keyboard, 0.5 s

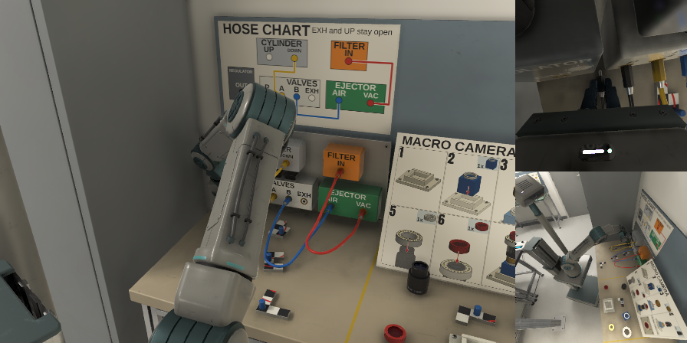R -55 623 1072, 34 89 32, 86 -15 -49, 12. Base. Camera 1490, -2 43 90, 100 4 0

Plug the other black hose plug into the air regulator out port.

> a22 r25 s9 i1 q2 j2 x12
